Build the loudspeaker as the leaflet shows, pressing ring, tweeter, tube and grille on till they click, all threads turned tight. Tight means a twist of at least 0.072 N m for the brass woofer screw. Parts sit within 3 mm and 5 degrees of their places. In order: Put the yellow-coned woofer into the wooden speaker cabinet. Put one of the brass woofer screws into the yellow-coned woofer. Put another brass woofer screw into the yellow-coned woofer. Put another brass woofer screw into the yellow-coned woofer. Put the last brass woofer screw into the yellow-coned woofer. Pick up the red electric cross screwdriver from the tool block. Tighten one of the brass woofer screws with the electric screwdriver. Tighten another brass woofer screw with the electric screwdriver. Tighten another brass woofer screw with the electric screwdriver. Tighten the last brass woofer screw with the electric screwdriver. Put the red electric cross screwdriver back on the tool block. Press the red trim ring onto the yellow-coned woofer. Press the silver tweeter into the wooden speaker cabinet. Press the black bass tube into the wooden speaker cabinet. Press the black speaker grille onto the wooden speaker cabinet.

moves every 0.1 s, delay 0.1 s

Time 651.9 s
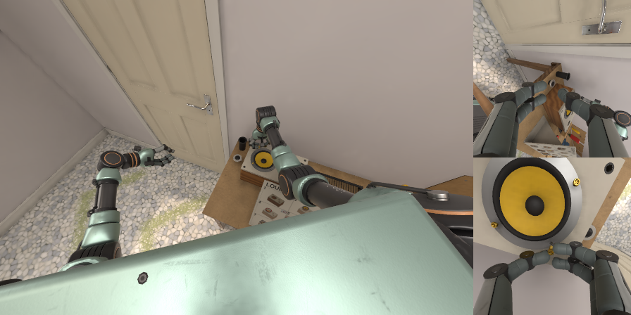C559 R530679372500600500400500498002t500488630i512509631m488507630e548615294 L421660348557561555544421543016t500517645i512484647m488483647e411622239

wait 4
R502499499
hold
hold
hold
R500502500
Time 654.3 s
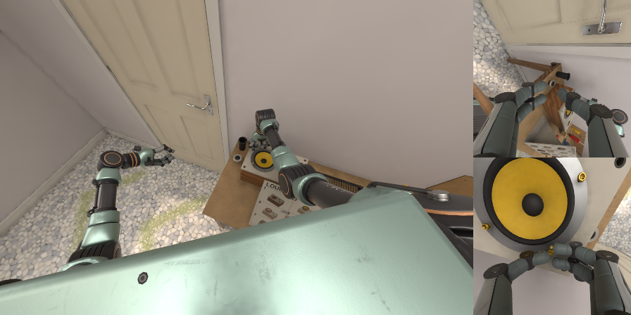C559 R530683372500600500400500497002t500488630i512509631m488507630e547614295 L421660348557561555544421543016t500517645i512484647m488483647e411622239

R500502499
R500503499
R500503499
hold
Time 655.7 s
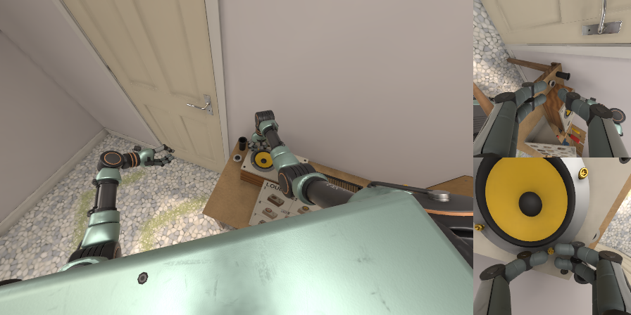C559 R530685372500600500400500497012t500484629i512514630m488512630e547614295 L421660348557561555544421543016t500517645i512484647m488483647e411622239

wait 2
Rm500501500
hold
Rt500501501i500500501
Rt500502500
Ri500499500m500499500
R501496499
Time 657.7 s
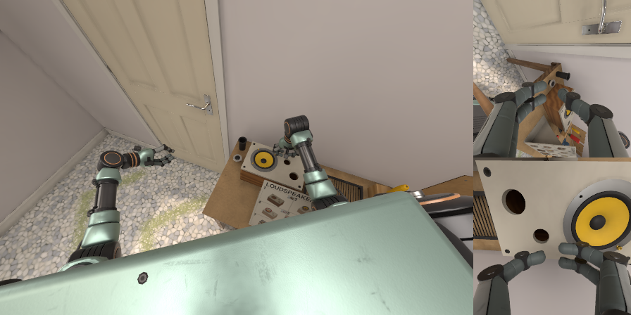C559 R566670351511599508407507535017t500482629i512517630m488516630e578624269 L421660348557561555544421543016t500517645i512484647m488483647e411622240

R549499474503515500500
R551502475503516501500
R552505477502516503500
R551508479501516506500
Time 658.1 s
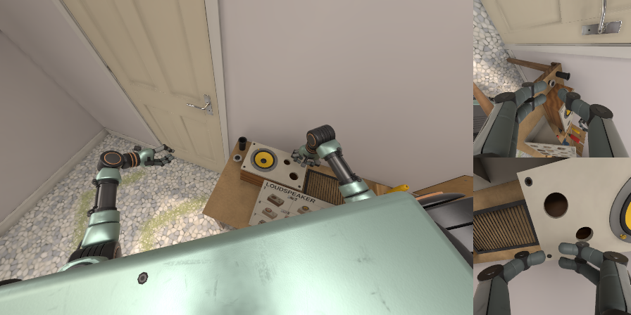C559 R587671341511599510417504555017t500482629i512517630m488516630e605613259 L421660348557561555544421543016t500517645i512484647m488483647e411622240

R551510481500516507500
R551513484498517509500
R552516486497517511500
R550518489497517511500
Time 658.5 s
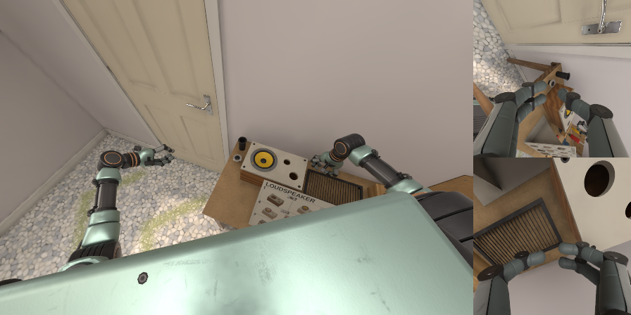C559 R611678334498600505435495576017t500482629i512517630m488516630e624593257 L421660348557561555544421543016t500517645i512484647m488483647e411622240

R550521490496517512500
R549522486495518511500
R545521480494518509500
R542520472494519506500
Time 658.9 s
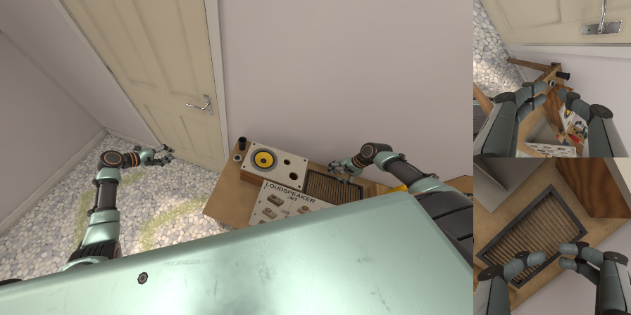C559 R629686329485599500455493589017t500482629i512517630m488516630e625591259 L421660348557561555544421543016t500517645i512484647m488483647e411622240

R537518465494520503500
R535515459495521500500
R532513455495521498500
R528512453496520496500
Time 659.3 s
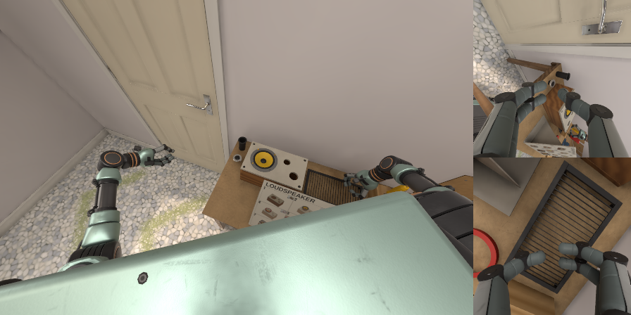C559 R644693313483598498484500599017t500482629i512517630m488516630e627589255 L421660348557561555544421543016t500517645i512484647m488483647e411622240

R525510452496519495500
R522509451497519494500
R519508450498519493500
R517506451499518492500
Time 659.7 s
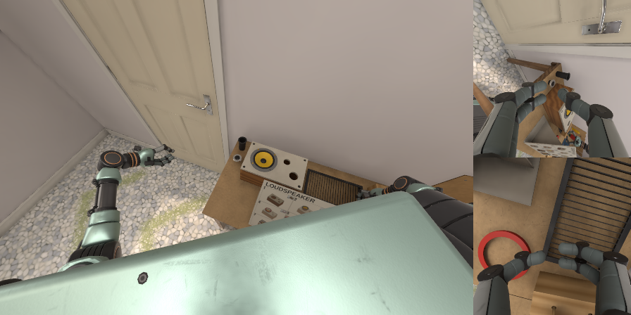C559 R654698292491600497513504599017t500482629i512517630m488516630e630582247 L421660348557561555544421543016t500517645i512484647m488483647e410622240

R515505452499517492500
R512504458499515493500
R507503469500511495500
R504501480500506496500
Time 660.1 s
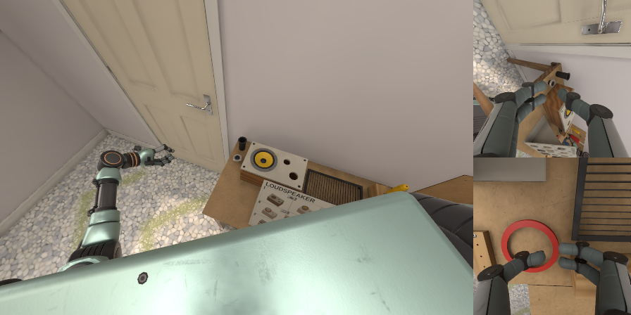C559 R660700276500600497534502594017t500482629i512517630m488516630e633576242 L421660348557561555544421543016t500517645i512484647m488483647e411622240

R501500491500502498500
R500499498
hold
hold
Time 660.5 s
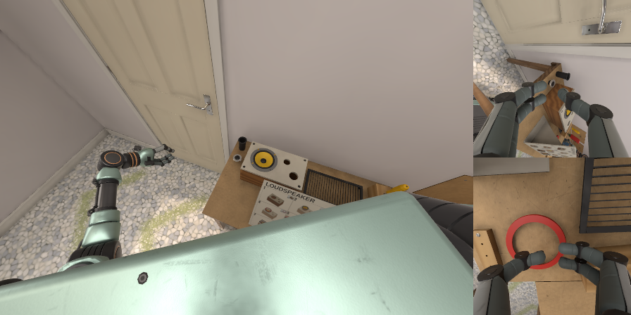C559 R661701274501600497536502593017t500482629i512517630m488516630e633575241 L421660348557561555544421543016t500517645i512484647m488483647e411622240

hold
hold
R498499499
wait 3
B496500500
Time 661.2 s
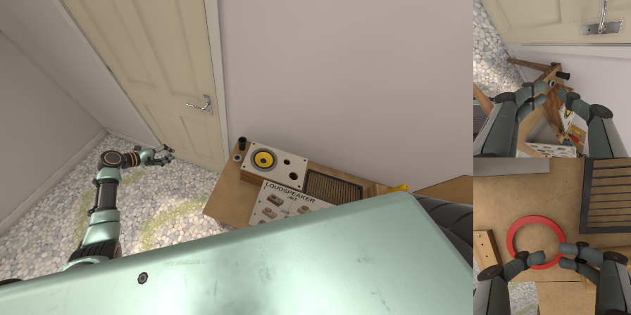C559 R660701274501600497536502593017t500482629i512517630m488516630e633575241 L421660348557561555544421543016t500517645i512484647m488483647e411622240

B485500500
B469500500
B455501500
B446501500
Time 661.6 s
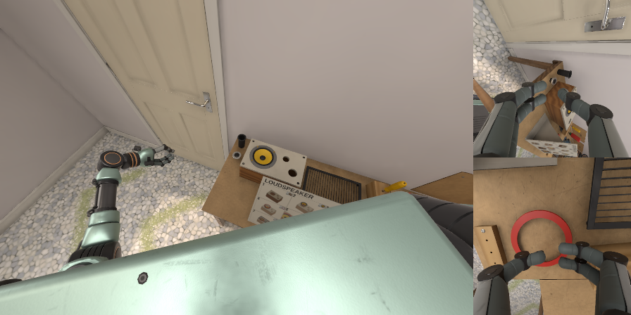C560 R661700272502600497536502593017t500482629i512517630m488516630e634575238 L421661346557561554544421543016t500517645i512484647m488483647e411622236

B443501499
B449500499
B459501500
B473500500
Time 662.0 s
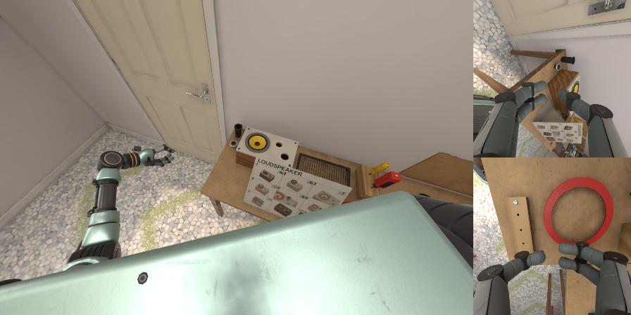C559 R660701275501600498536501593017t500482629i512517630m488516630e632575244 L420659349557561555544421542016t500517645i512484647m488483647e410622243

B491500500
hold
hold
hold
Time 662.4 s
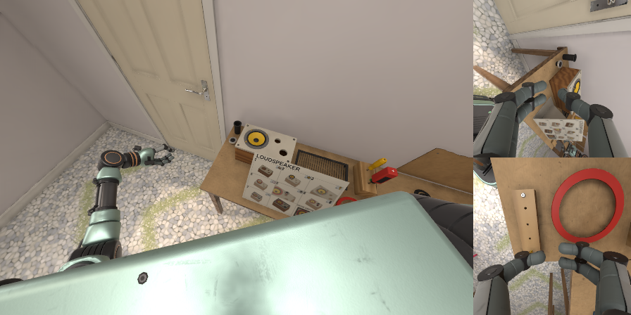C559 R660701273501600497536502593017t500482629i512517630m488516630e633575240 L421660348557561554544421543016t500517645i512484647m488483647e411622239

hold
hold
hold
hold
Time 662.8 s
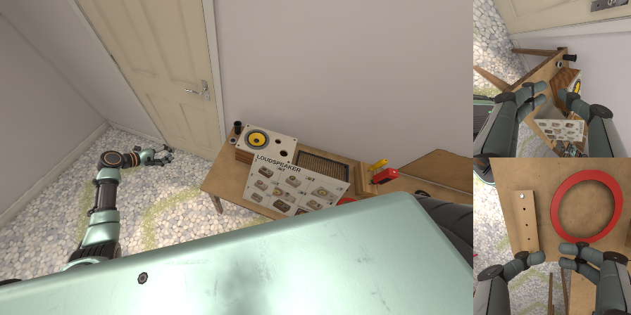C559 R660701274501600498536502593017t500482629i512517630m488516630e633575242 L421660348557561555544421543016t500517645i512484647m488483647e410622241

hold
hold
hold
hold
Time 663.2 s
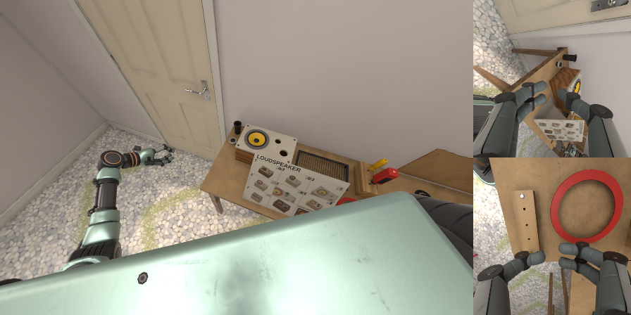C559 R660701274501600497536502593017t500482629i512517630m488516630e633575241 L421660348557561554544421543016t500517645i512484647m488483647e411622240

hold
hold
L499500499
hold
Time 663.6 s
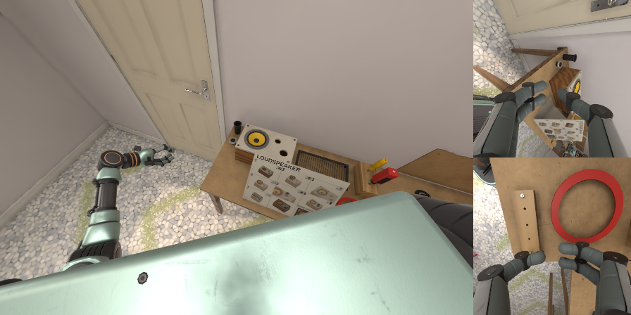C559 R660701274501600497536502593017t500482629i512517630m488516630e633575242 L421660348557561555544421543016t500517645i512484647m488483647e410622241

hold
hold
hold
R502501491501499500500
R506503483502499501500
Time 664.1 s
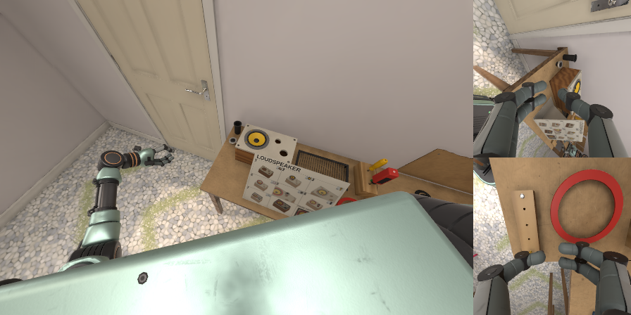C559 R660701274501600498536502593017t500482629i512517630m488516630e633575241 L421660348557561555544421543016t500517645i512484647m488483647e411622240

R508505473
R509505468
R508509467501500500500
R506513472
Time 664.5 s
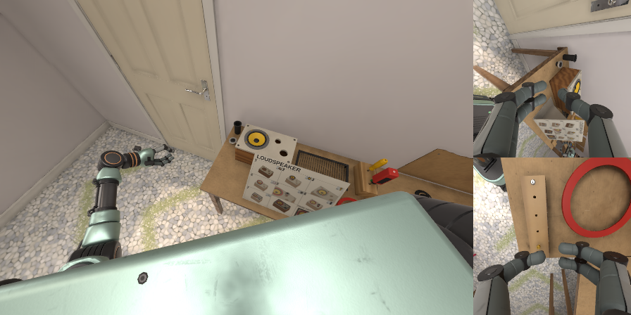C559 R664704261500600499535500594017t500482629i512517630m488516630e631578235 L421660348557561555544421543016t500517645i512484647m488483647e410622240

R503515482
R501513493
R500508498500500500500
R499503499
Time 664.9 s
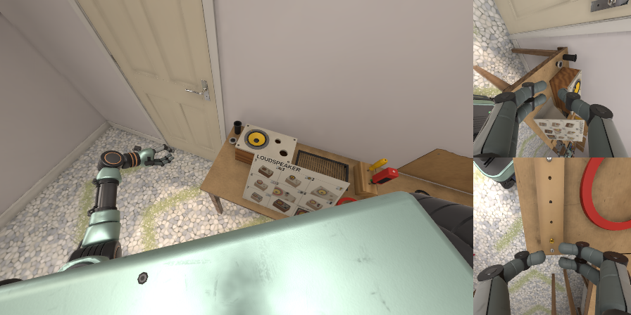C559 R665709257500600500535500594017t500482629i512517630m488516630e627585233 L421660348557561555544421543016t500517645i512484647m488483647e411622241

hold
hold
hold
R500505500
R501512500
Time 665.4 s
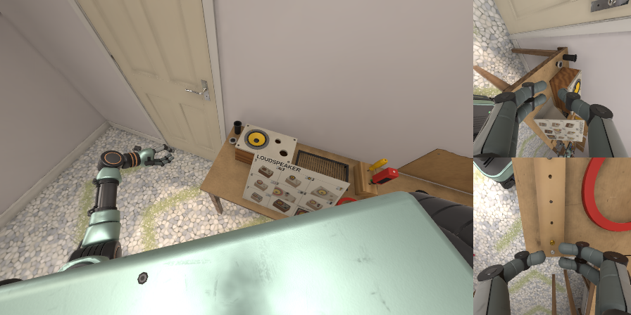C559 R665710257500600500535500594017t500482629i512517630m488516630e626587233 L421660348557561555544421543016t500517645i512484647m488483647e411622241

R501516500
R500516500
R499512500
R499508499
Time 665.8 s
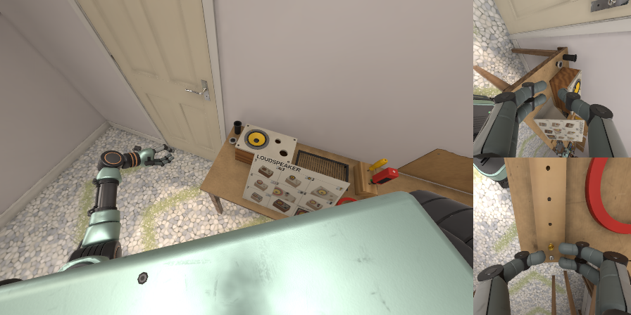C559 R666717257500600500535500594017t500482629i512517630m488516630e621596236 L421660348557561555544421543016t500517645i512484647m488483647e411622240

R499504499
R500501499
hold
hold
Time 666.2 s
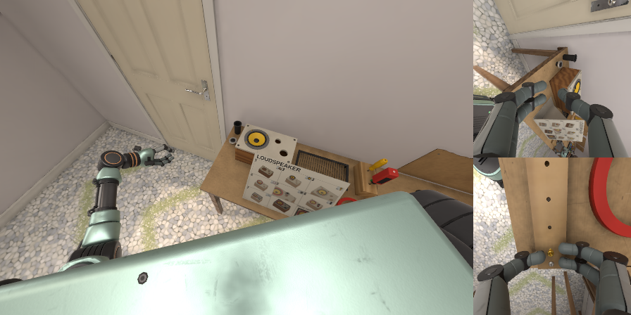C559 R666718257500600500535500594017t500482629i512517630m488516630e620598237 L421660348557561555544421543016t500517645i512484647m488483647e411622240

hold
hold
R501499498
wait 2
R499499500
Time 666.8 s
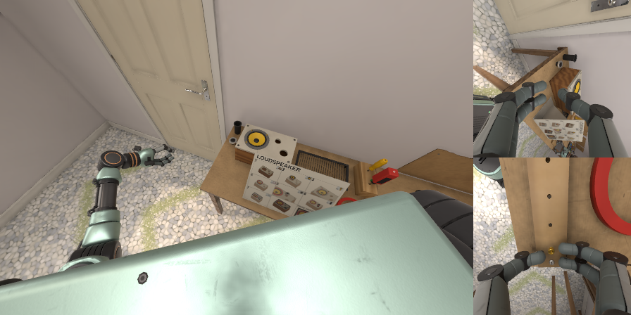C559 R666718257500600500535500594017t500482629i512517630m488516630e620598237 L421660348557561555544421543016t500517645i512484647m488483647e411622240

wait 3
Rt500505500i500495500m500495500
hold
Ri500495500
Rt500503500i500495500m500495500
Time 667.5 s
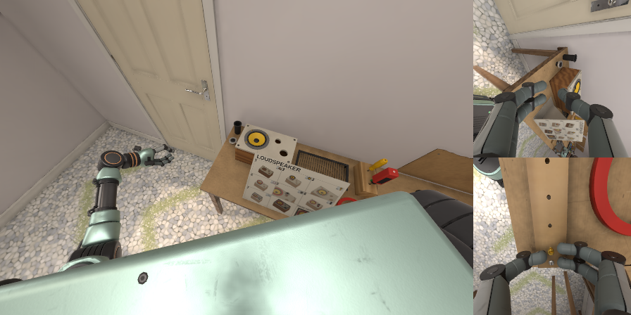C559 R666718257500600500535500594010t500486629i512513630m488513630e620598237 L421660348557561555544421543016t500517645i512484647m488483647e411622240

Rt500503500i500495500m500495500
Rt500503500i500495500
Rt500504500i500495500m500495500
Rt500500499i500499500m500500499
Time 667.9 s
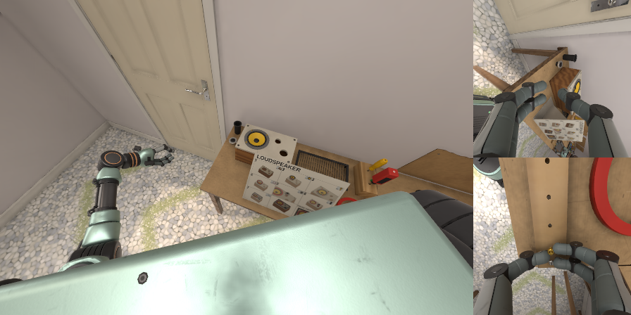C559 R666718257500600500535500594002t500489630i512509631m488508630e620598237 L421660348557561555544421543016t500517645i512484647m488483647e411622240

Ri500500499m500501500
hold
hold
Rt500501500i500498499m500499500
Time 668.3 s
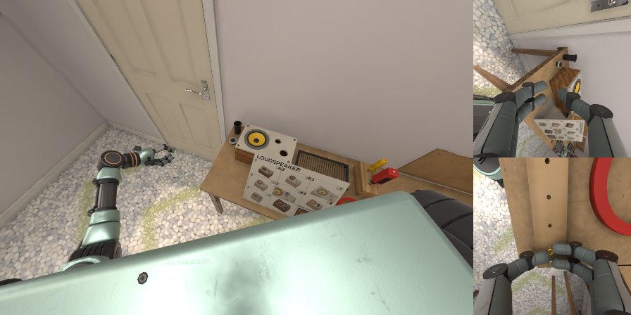C559 R666718257500600500535500594003t500488629i512509631m488508630e620598237 L421660348557561555544421543016t500517645i512484647m488483647e411622240

hold
R500496499
R500490499
R500485500
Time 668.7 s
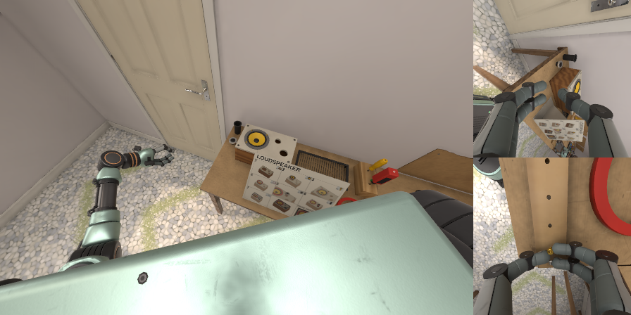C559 R666718257500600500535500594002t500488629i512509631m488507630e621596236 L421660348557561555544421543016t500517645i512484647m488483647e411622240

R499482501
R497480510500502500500
R494479524499505500500
R491480538497507501500
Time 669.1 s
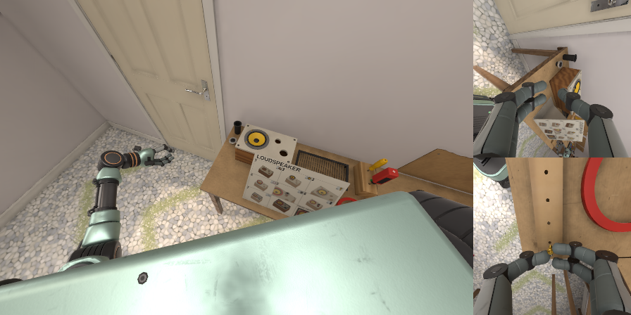C559 R665710260500600499537500593002t500488629i512508631m488507630e627586235 L421660348557561555544421543016t500517645i512484647m488483647e411622241

R490482546496508501500
R489483551496509501500
R489484553497509501500
R489486552497509501500
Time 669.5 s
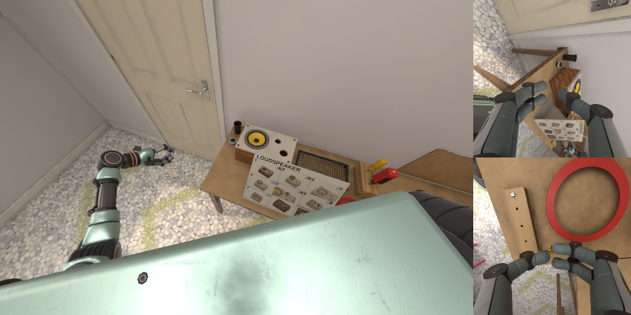C559 R661703279499600494548506588002t500488629i512508631m488507630e629584244 L421660348557561555544421543016t500517645i512484647m488483647e411622240

R488486552497509501500
R486486550497509501500
R484486551497509501500
R482486549498509501500
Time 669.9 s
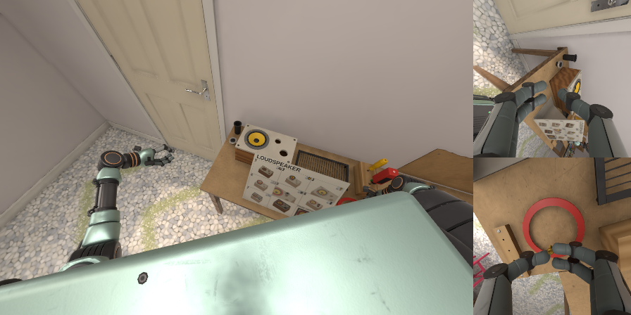C559 R656697302496599490559510580002t500488629i512508631m488507630e626591255 L421660348557561555544421543016t500517645i512484647m488483647e411622240

R479484548498508501500
R477484546499508501500
R475483546500508500500
R473483543500507500500
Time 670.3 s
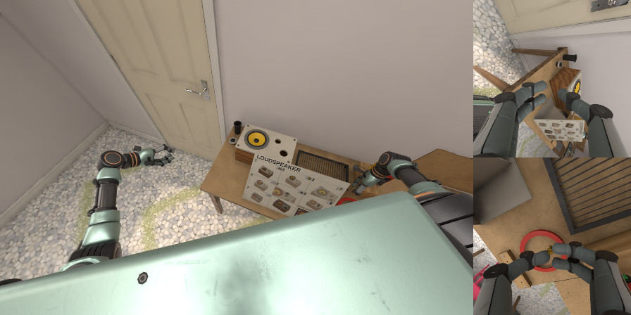C559 R647691322493599488568513572002t500488629i512508631m488507630e619597267 L421660348557561555544421543016t500517645i512484647m488483647e411622240

R471482542500507500500
R470482541500507500500
R468481541501507499500
R466481539501507499500
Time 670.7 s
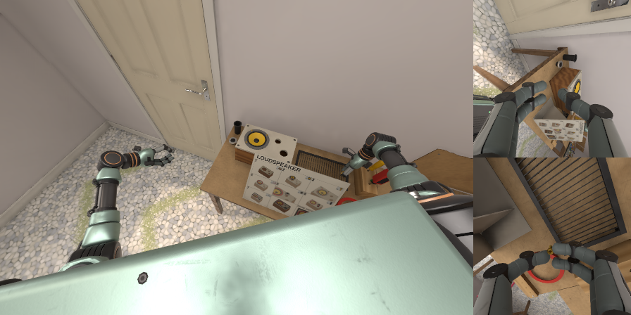C559 R635684340492599488575513564002t500488629i512508631m488507630e612600278 L421660348557561555544421543016t500517645i512484647m488483647e411622240

R466481537501506499500
R463480537501506500500
R461481535502507499500
R459483533502508499500
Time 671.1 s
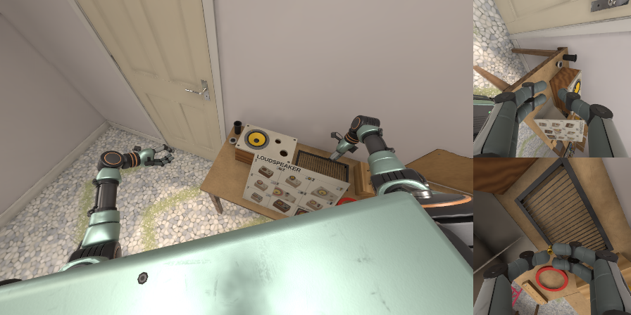C559 R619676358492599491582511556002t500488629i512508631m488507630e604602287 L421660348557561555544421543016t500517645i512484647m488483647e411622239

R457484531502508499500
R455485529501508499500
R453487526501509498500
R452490521502509498500
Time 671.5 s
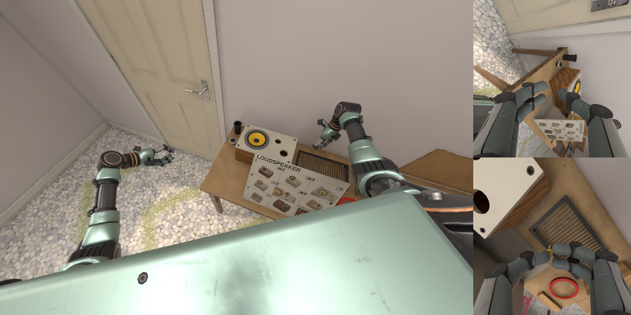C559 R602671370493600494588509547002t500488629i512508631m488507630e592604296 L421660348557561555544421543016t500517645i512484647m488483647e411622239

R449493517502510498500
R446496512502511499500
R445498507501511499500
R446502501501511498500
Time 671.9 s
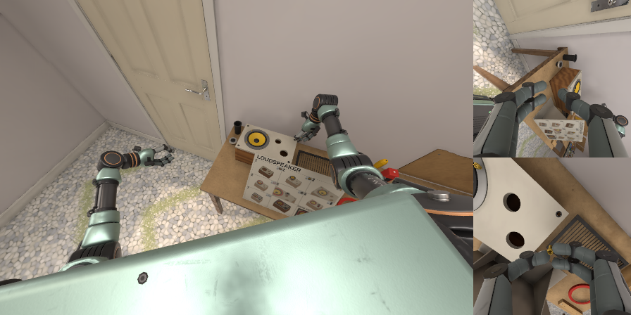C559 R581669377495600497594506534002t500488629i512508631m488507630e579608299 L421660348557561555544421543016t500517645i512484647m488483647e411622239

R445505497501512498500
R446508493501512498500
R447509492501512498500
R449510492501511498500
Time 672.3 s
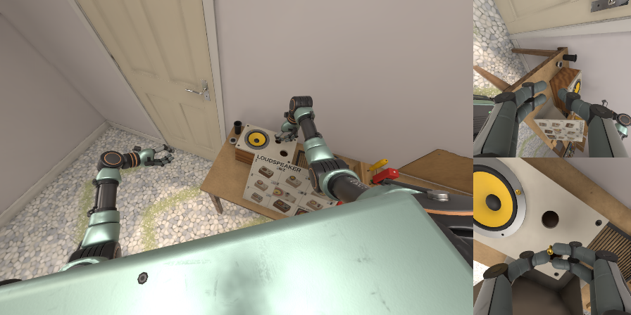C559 R555672375498600499599502515002t500488629i512508631m488507630e565613297 L421660348557561555544421543016t500517645i512484647m488483647e411622239

R450512493501510499500
R459513494501509499500
R472512495501506499500
R486508497500503499500
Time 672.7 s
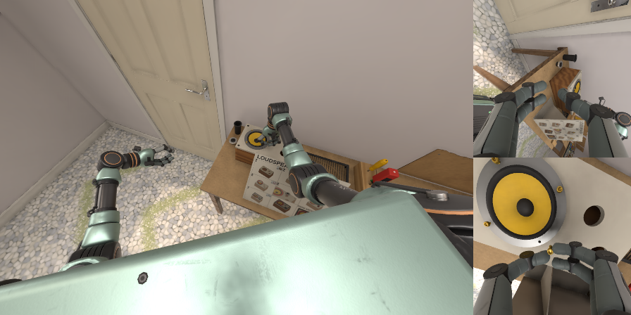C559 R538677373500600500600500502002t500488629i512508631m488507630e553615295 L421660348557561555544421543016t500517645i512484647m488483647e411622239

R496504498500501500500
R500500499
hold
hold
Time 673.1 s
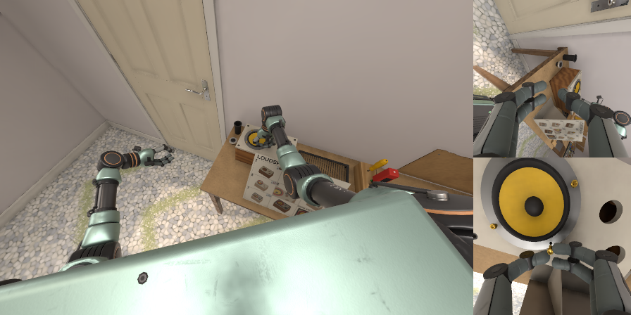C559 R537678373500600500600500501002t500488629i512508631m488507630e552615294 L421660348557561555544421543016t500517645i512484647m488483647e411622239

hold
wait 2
R502499499
hold
hold
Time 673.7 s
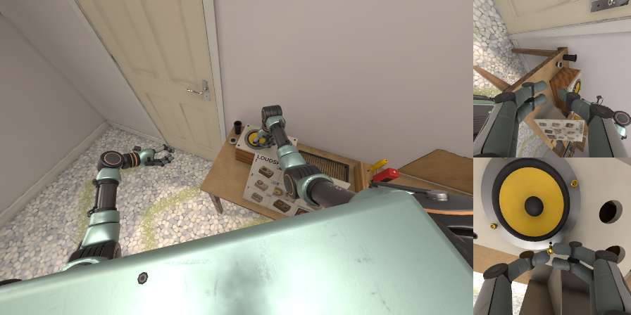C559 R537678373500600500600500501002t500488629i512508631m488507630e552615295 L421660348557561555544421543016t500517645i512484647m488483647e411622239

hold
R501502497
R501506496
R501507497
